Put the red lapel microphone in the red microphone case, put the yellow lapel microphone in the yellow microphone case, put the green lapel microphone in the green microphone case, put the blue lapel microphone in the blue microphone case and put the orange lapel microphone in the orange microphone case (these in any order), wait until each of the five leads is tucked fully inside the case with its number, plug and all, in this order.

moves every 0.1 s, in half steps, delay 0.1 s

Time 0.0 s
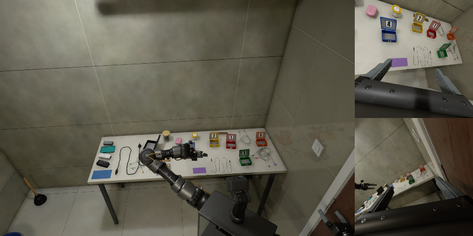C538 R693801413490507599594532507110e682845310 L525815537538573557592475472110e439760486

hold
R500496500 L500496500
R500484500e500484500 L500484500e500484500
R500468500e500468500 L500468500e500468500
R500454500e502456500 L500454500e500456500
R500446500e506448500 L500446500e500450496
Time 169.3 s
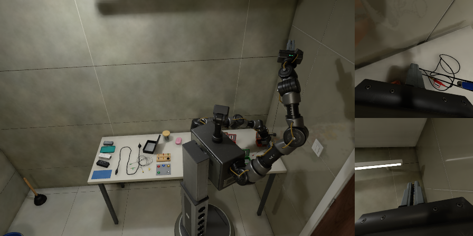C538 R642605541530453583594500466005e632688449 L694878606543586471444500417000e606794608

R500488502504500500500
R500488500
R500486500502500498500
R498486500502500498500
R498488498504500500500
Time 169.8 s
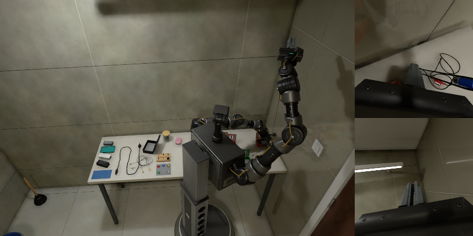C538 R642602542529451582594500466005e630687451 L694878606543586471444500417000e606794608

R500488498504500500500
R500486500
R498486500504500498500
R498486500
R498486498504500498500
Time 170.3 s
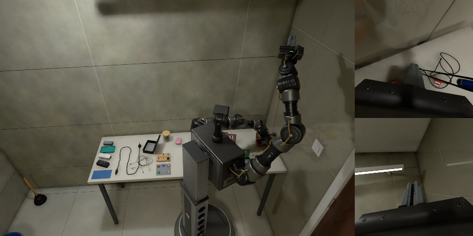C538 R642599542529449581594500466005e629687452 L694878606543586471444500417000e606794608

R498484496
R498484496504500500500
R498484498506500500500
R498484500506500498500
R500490504
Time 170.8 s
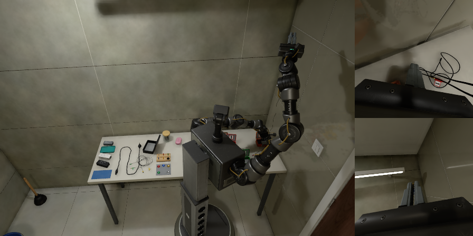C538 R641595541529446579594500466005e628686454 L694878606543586471444500417000e606794608

R500490502502500500500
R500488500504500500500
R500488500
R500488500502500498500
R500488500
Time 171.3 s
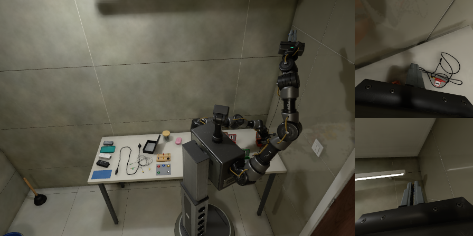C538 R641592541528444578594500466005e626685456 L694878606543586471444500417000e606794608

R498488500502500500500
R498488500504500500500
R498488500
R500488500504500498500
R500486500
